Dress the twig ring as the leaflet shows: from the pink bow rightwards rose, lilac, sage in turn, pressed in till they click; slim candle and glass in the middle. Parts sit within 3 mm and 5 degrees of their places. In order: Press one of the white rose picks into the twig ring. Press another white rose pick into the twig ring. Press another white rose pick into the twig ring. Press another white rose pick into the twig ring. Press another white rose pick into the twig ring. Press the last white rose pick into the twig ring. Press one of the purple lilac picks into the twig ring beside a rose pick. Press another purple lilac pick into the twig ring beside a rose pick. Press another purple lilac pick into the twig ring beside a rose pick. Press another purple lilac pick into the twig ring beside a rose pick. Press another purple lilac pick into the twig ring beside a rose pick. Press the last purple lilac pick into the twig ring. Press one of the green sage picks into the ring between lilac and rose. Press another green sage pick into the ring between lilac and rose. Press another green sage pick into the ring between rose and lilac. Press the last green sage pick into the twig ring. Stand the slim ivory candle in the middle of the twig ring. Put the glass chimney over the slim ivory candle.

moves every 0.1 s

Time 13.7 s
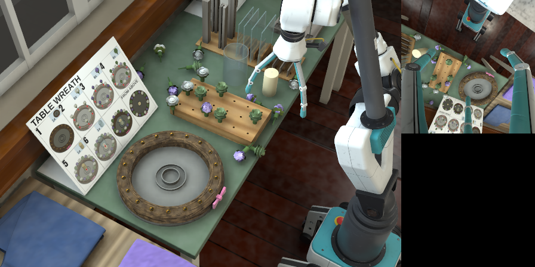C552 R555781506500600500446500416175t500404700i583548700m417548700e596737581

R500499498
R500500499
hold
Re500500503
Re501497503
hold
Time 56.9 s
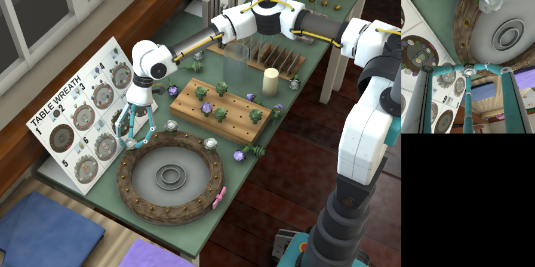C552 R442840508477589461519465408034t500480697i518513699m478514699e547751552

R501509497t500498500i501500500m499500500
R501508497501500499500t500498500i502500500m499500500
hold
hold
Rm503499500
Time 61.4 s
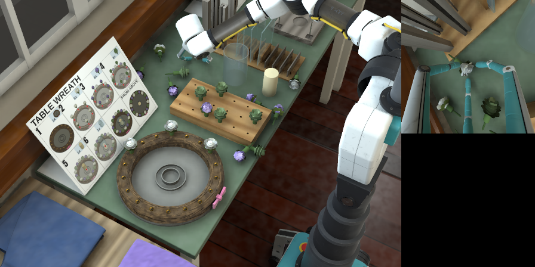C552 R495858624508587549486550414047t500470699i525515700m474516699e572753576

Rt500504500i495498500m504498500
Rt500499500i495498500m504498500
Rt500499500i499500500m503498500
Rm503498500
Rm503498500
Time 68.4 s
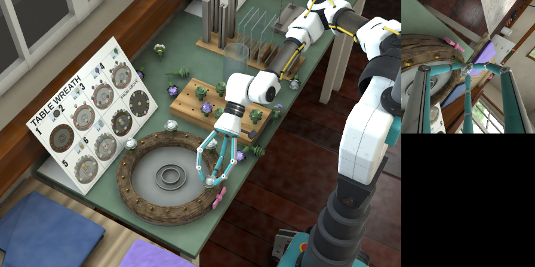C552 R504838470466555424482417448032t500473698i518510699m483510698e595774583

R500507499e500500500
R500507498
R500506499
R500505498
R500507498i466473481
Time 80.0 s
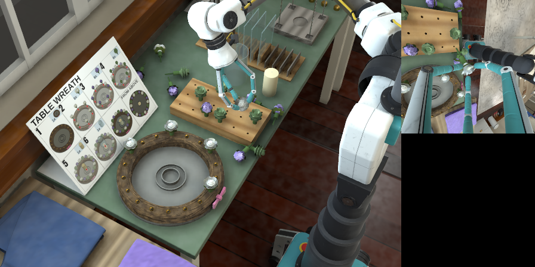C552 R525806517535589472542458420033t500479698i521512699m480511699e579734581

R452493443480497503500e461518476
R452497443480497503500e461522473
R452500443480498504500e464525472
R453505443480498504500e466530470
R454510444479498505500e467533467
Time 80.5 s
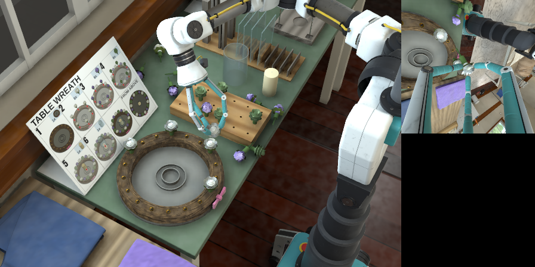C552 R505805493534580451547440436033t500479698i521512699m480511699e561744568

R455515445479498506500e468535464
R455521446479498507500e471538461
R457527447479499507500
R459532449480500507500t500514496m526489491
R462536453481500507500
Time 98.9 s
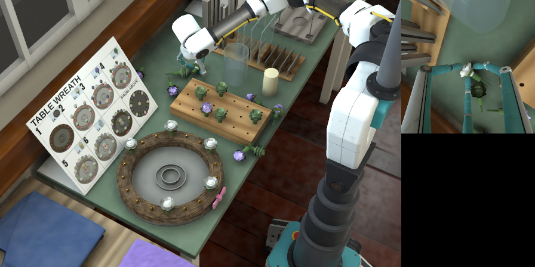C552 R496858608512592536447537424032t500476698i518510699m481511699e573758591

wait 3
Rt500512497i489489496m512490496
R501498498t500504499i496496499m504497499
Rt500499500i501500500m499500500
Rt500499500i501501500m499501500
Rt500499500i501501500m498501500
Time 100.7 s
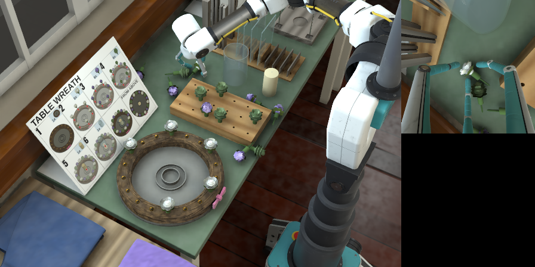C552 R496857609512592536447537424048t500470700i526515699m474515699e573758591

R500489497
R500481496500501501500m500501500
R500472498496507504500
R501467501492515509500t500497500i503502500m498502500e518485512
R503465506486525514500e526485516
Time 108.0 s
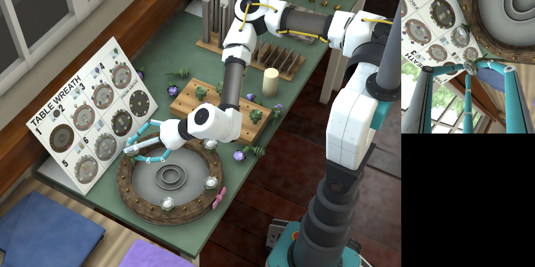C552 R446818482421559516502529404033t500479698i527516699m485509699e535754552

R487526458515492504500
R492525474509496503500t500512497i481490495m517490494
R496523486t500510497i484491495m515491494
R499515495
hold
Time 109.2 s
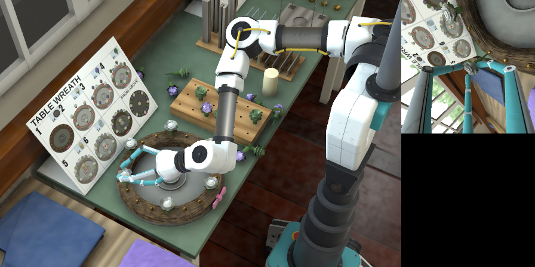C552 R441829471418553519507542410033t500479698i527515699m485509699e530760538

hold
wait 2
R501500498501500499500t500517495i476487492m523488491
R501501496502500499500t500521493i471484490m527485488
R501503495503500499500m528485488
R500505496502500499500i470483489
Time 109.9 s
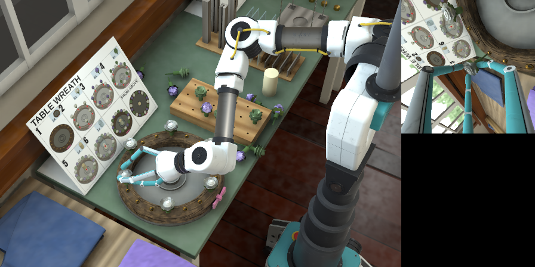C552 R442830470418554520507544410032t500480698i526516699m485509699e529760536

R500506497
R501506499
R501506499
R501506499
R500506499e503510501
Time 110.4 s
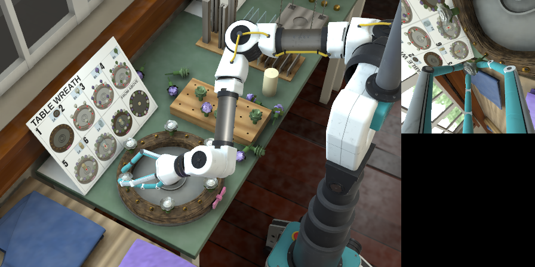C552 R442833470418554520508544411032t500480698i526516699m485509699e529761535

R500506499e503511501
R501506499e503511501
R501506499e503510501
R501506499e503510501
R501507499e503511500
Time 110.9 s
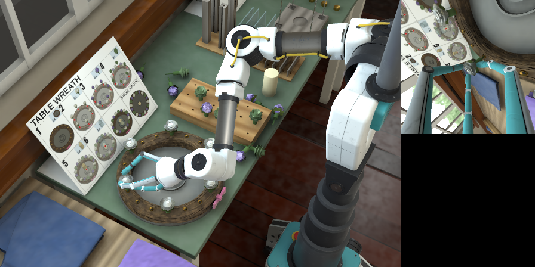C552 R442836470418554520508545411032t500480698i526516699m485509699e530766535

R501506499e503510501
R501506499
R501506499
R501507499
R501506498
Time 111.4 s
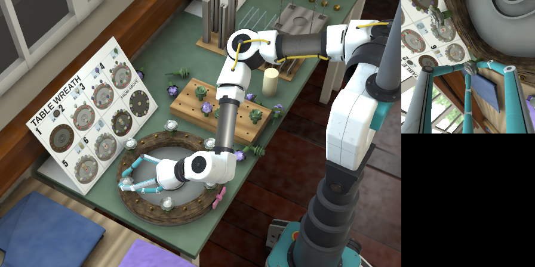C552 R441839470418554520507545411032t500480698i526516699m485508699e531769535

R501507498t499524492i467480487m533484485
R501509498t499527490i464479485m537483482
R501510498t499531488i461477483m541481479e504511500
R501512499t499532488e505513500
Rt499532488i462478484m541483480
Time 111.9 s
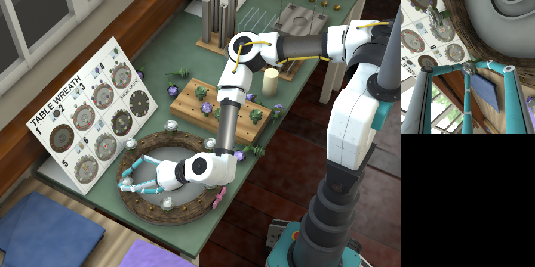C552 R441840470418553520507545411032t500478698i525514698m484507699e532772535

R499500499500500500500i462478484m540480479
R500500499500500499500
hold
hold
hold
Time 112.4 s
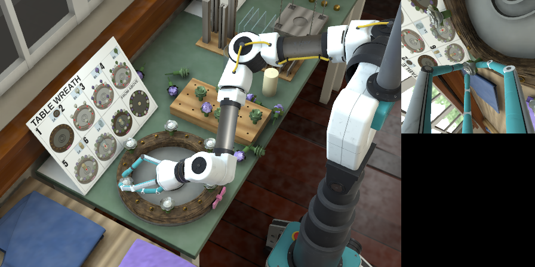C552 R441840470418554520507545411032t500479698i525514698m484506699e532772535

hold
R500499499
hold
Ri461477483
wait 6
Rt500519494i475485492m524487490
R501500498500500500500t500503499i496497499m504498499
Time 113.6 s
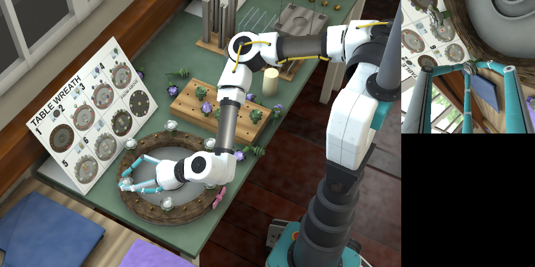C552 R441840470418554520508545411032t500479698i525515698m485507699e532772535

R502501498t500499500i501500500m499500500
Rt500499500i501501500m499501500
Rt500499500i502501500m499501500
Rt500499500i502502500m499502500
Rt500495500i504503500m494506500
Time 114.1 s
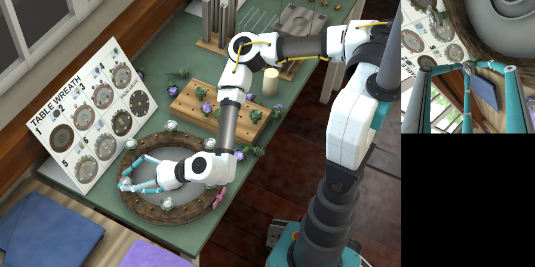C552 R442840470418554520508545411039t500475699i528516699m481508699e532772535

Rt500494501i503502501m490509500
Rt500494501i501500501m492506500
Rt500498501i498499501m496503500
Ri497498500
hold
R503497499
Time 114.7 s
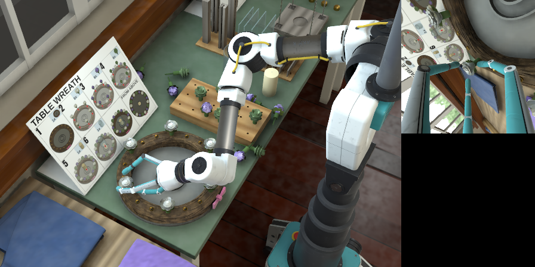C552 R442840470418554520508545411051t500469700i528516700m472516699e532772535

R508493498
R515488500
R526484507
R534482517498501499500
R538484529495505498500e513495538
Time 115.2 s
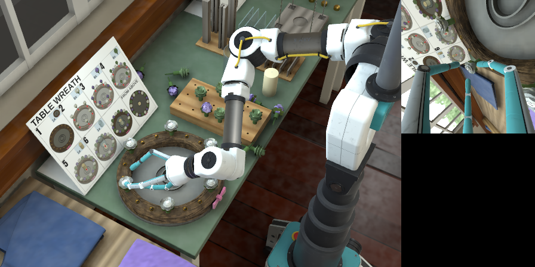C552 R450835472419555520508544411051t500469700i528516700m472516699e534771541

R538488539491510495500e518498543
R537491544485516492500e523504544
R536491546481521490500e527508543
R536491546479525489500e529511539
R535492546480528489500e529512535
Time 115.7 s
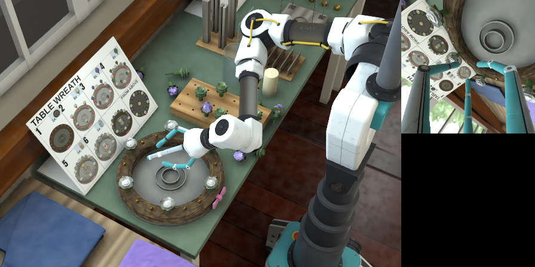C552 R467832491431568523489522403051t500469700i528516700m472516699e544772560

R534492546481529489500e528512530
R534493546483530489500e528512528
R534493546484531490500e528511525
R534493546486532490500e526503525
R534493546488533490500e521485528
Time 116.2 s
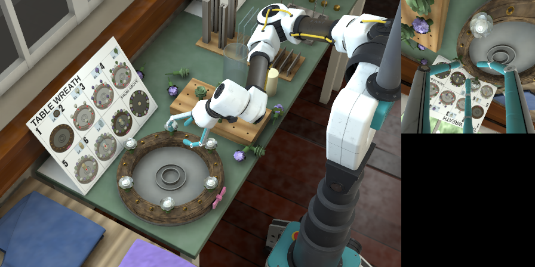C552 R484830513455585528448501415051t500469700i528516700m472516699e557777573

R534493546489532490500e518466532
R534493547491530491500e520454535
R534495546494525493500e524454534
R532498543497516495500e532468532
R526503536
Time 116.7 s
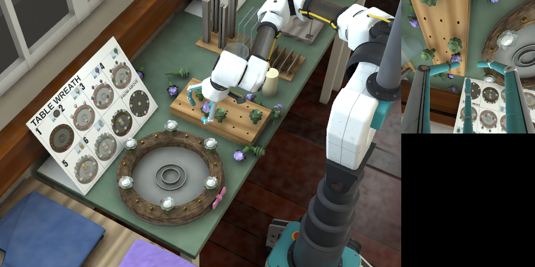C552 R501829534478592531418499443051t500469700i528516700m472516699e567761587

R515509526
R507512516
hold
R500503501500500500500
hold
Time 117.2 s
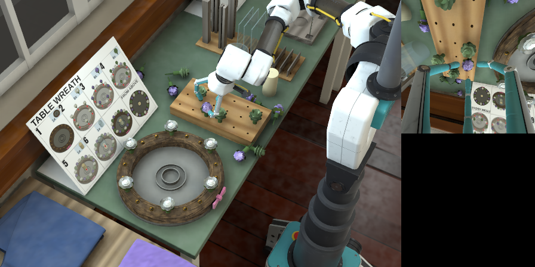C552 R505832541479593531417500445051t500469700i528516700m472516699e575761591

hold
hold
hold
R500499498
R499498497
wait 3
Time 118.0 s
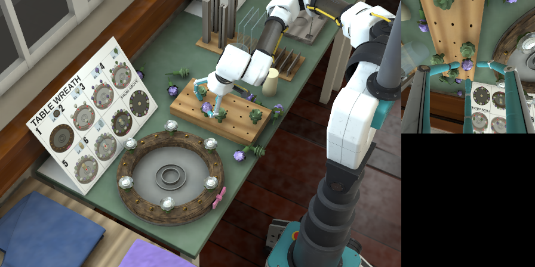C552 R504832541479593531417500445051t500469700i528516700m472516699e574761591

R499506502
R497513505
R495518507
R495518507
R496517506
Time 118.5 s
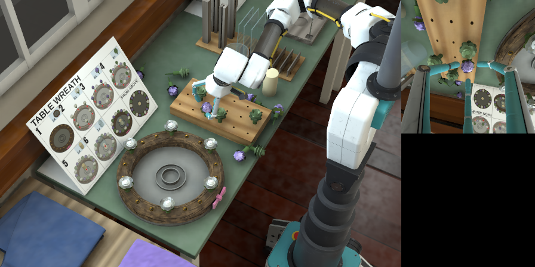C552 R503837543479593531417500445051t500469700i528516700m472516699e575764591

R497513504t500503500i498498500m502499500
R498507502t500506500i496497500m504498500
Ri496497500m504498500
Rt500506500i496498500m504498500
Rt500506500i496498500m504498500
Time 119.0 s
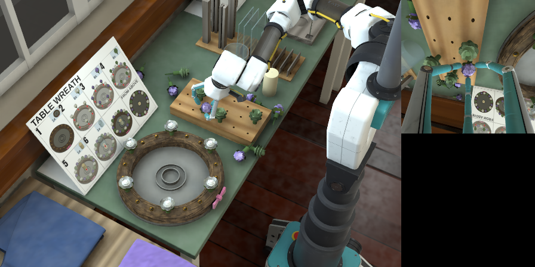C552 R502841545479593531417500445041t500474700i524513700m476514699e576765591

R501499499501501500500t500501500i499500500m504498500
Rt500502499i498498499m502499499
Rt500509497i489493497m510494497
R500500498500500500500t500516495i481489494m517490494
Rt500517495i479488493m519488494
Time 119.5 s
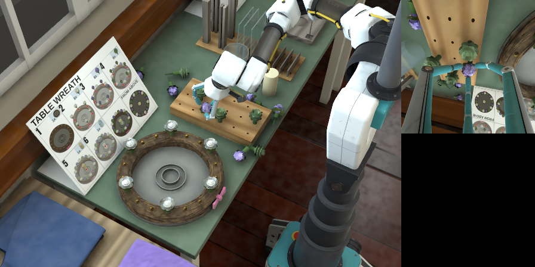C552 R502841545480593531416500445036t500478699i522514699m478513699e576765591

Ri480487493m520488493
Ri480486492
hold
Ri480486493
R500497499
R500486499t500516495i480486493m522489493
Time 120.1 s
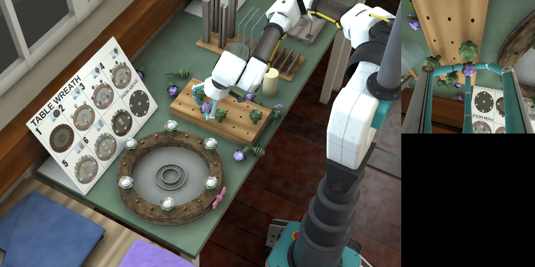C552 R502841545480593531416500445035t500478699i521513699m478512699e576765591

R499471499t500517495i479485492
R495454496m522489492e495474504
R489443492i478485492m522488492e487469500
R472440482e471468489
R456444473500499500500e457469477
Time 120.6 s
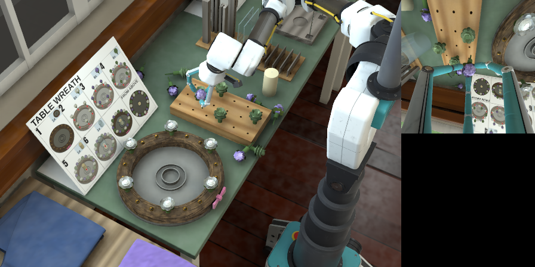C552 R496820542479593531416500445035t500478699i522513699m479513699e571756590

R441458465500494499500
R435475461500488499500
R436497462500480500500
R443514466500475501500
R456529474500474501500
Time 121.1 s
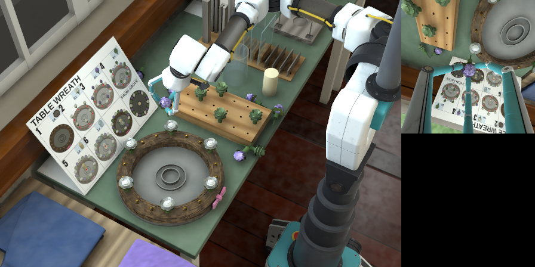C552 R468815526474593525432501426035t500478699i522513699m479513699e551750575

R469536482500477502500
R483536490500485502500
R493529495
R498518498e502508500
hold
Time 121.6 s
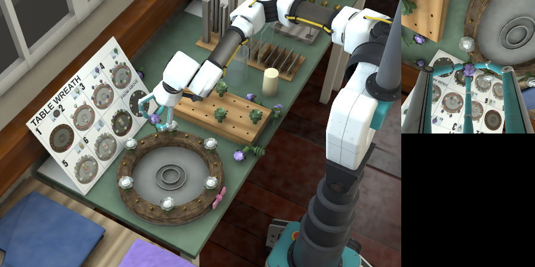C552 R462828522469593520446500416035t500478699i522513699m479513699e549756572

hold
hold
hold
R501501499499499500500t500526491i466479485m532481486
R501503500497500501500t500534487i457474479m541476480
R502504501495500502500t500534486i456474478m542476479
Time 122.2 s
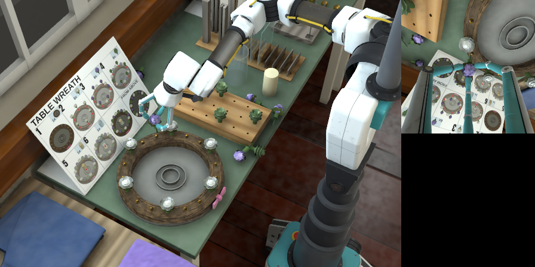C552 R462829522468593519446499416034t500479698i522512699m480512699e550757573

R502505501494500502500
R501505501496500502500t500532487m542475478
R500506500
R500507499
R500507499
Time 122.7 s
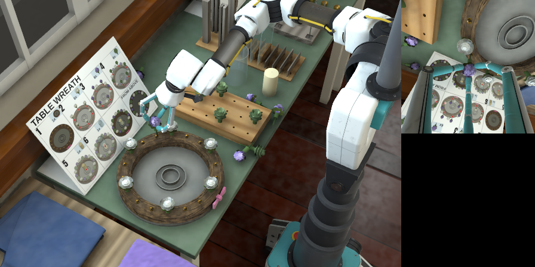C552 R462832523466593514446493416033t500481698i521513699m480513699e553760576

R501506498
R500506498
R501506498
R501506499
R501506499
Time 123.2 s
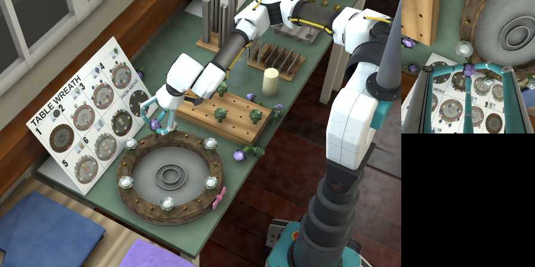C552 R462835522466593514446493416033t500481698i521513699m480513699e553762575

R501506499
R500506499t500531488i456473477m543475478
R500506499
R501506499
R501506499
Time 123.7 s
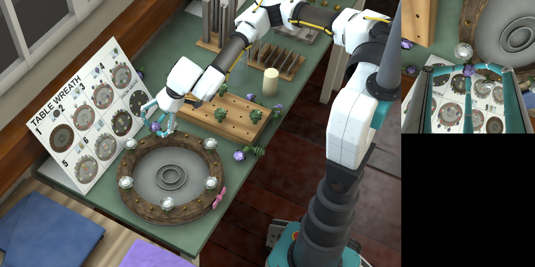C552 R462838523466593514446493416033t500480698i521513699m480513699e553763575

R501506499
R500506499
R500506499
R501508498
R501510498t500531489i456474477m544476478
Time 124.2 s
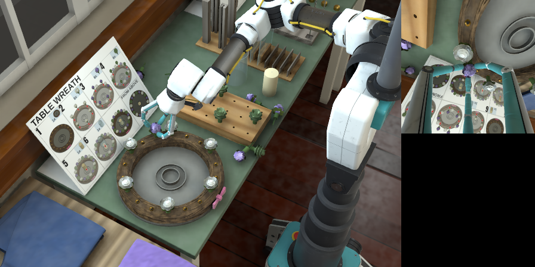C552 R462840523465593514446492416033t500480698i521513699m479512699e553765575

R501512499
hold
R500511499t500533487i458475479m543475479
R499500499500500499500
hold
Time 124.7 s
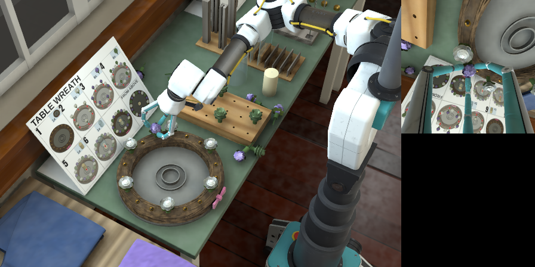C552 R462840523465593514446492416033t500480698i520513698m479512699e554765575

hold
hold
R500501498
hold
R500499499
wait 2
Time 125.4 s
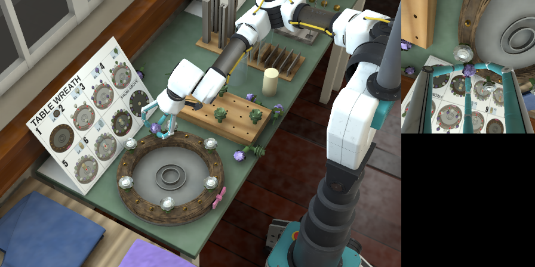C552 R462840523465593514446492416033t500480698i521513699m479512699e554765575

hold
R500499499
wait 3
Rt500525491i467480486m533481486
R500500498t500509498i488493497m511493497
R500500498500500499500t500499500i501500500m499500500
Rt500499500i501500500m499501500
Rt500499500i501501500m499501500
Rt500499500i501501500m499501500
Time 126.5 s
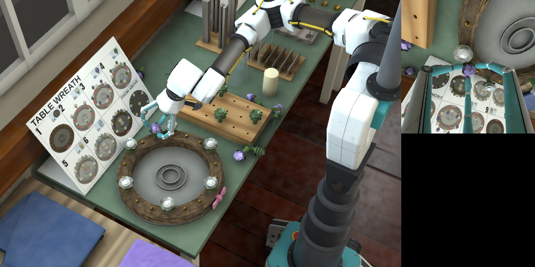C552 R462840523466593514446493416038t500477698i523514699m477513699e553765575

Rm499501500
Rt500499499
Rt500500499
Ri499499499
R502497498
R505489498
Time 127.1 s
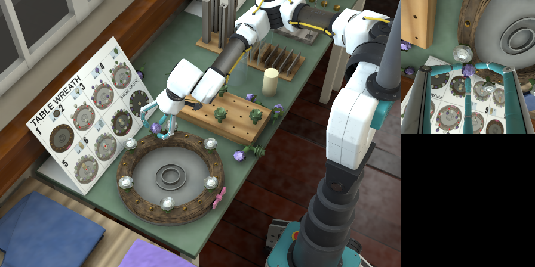C552 R462840523466593514446493416040t500476698i523514698m475514699e553765575

R510479499m501500500
R518470508
R525466521t500497501i502501501m499500500
R527471541t500496501
R524481558t500495502i502501501
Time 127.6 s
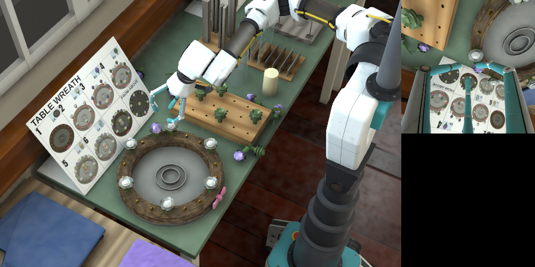C552 R471828532466593514446493416044t500473698i524515699m475514699e561759583

R518491569501499499500t500497501i502500500m499501500e545487534
R513499573503497498500e543488529
R507505574506495496500i501500500e533488521
R502509573507494495500
R493513571509493495500
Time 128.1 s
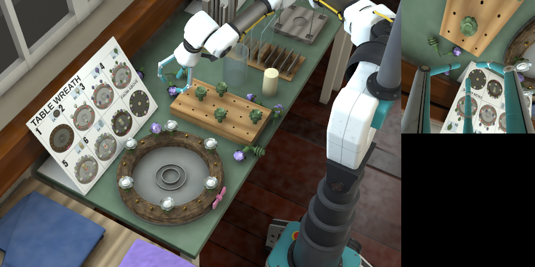C552 R475829565469593517451500413047t500471699i526515699m474515699e578754594

R485516568510492494500
R472519561511491493500
R460520553511490493500
R449521541511491493500
R443521529510492494500e445507461
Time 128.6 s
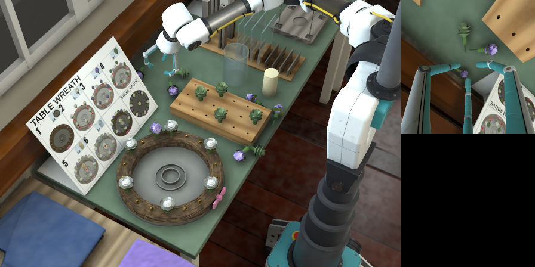C552 R463838589475593526464516408047t500471699i526515699m474515699e569755590

R445519515507494496500e445509456
R453518506505496498500e453512457
R469518499e468512467
R484518496e482513479
R494512496
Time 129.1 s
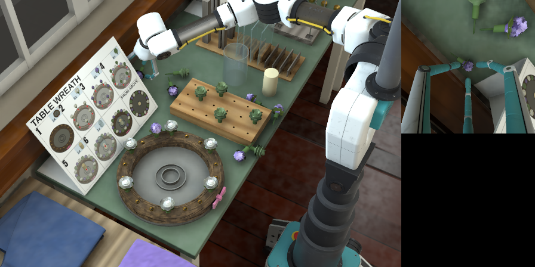C552 R445847594478593531470524408047t500471699i526515699m474515699e551759574

hold
hold
hold
hold
R498505501501502500500t500496500i503502500m497502500
R495511504501504500500
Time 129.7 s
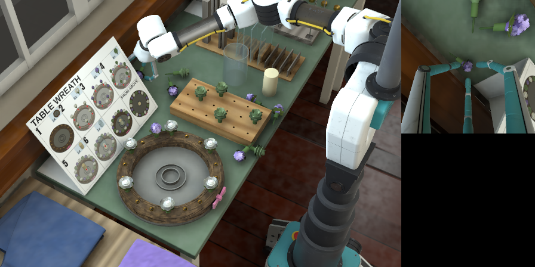C552 R444848594478592531470524408047t500471699i526515699m474515699e550760573

R493517506501505501500
R493518507501504501500
R495516506
R497513504t500502500i498499500m502499500
R498507502t500505500i496498500m504498500
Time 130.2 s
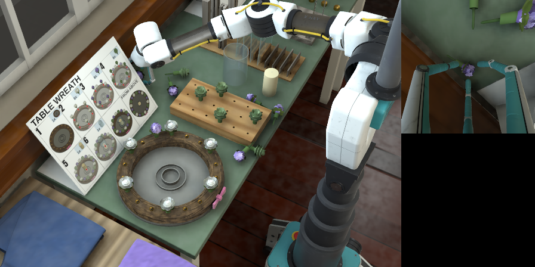C552 R441856597479592533465525410053t500467699i528517699m472517699e546766566

hold
Rt500505500i496498500m504498500
Rt500499500i496497500m503498500
Rm503498500
Ri496498500m503498500
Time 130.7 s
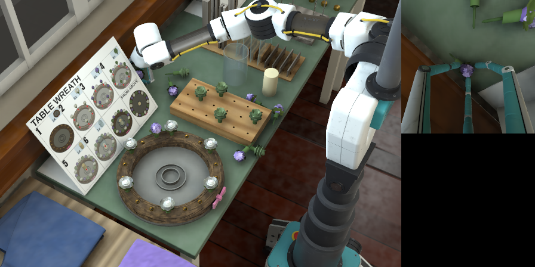C552 R441857598479592534465525410041t500470699i522513699m478513699e545766565

Ri496498500m503498500
Ri496498500m503498500
Ri501500500m504498500
Rt500504499i496497499m504498499
Rt500509498i490494497m509495497
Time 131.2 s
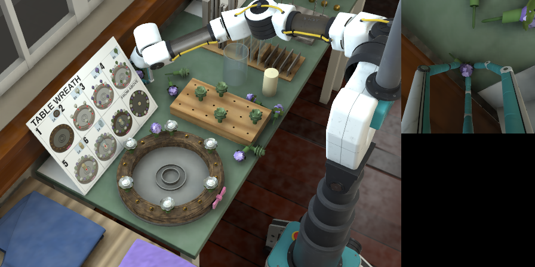C552 R441857598479592534465525410037t500471699i520511699m481511699e545766565

Rt500510498i487493496m510494497
Rt500510498i487492496m511493496
Rt500511498i486491495m513492496
Rt500512497i485490494m514491495
R501497498t500513497i484490494m515490495
R504487495t500514497i483489494m516490494
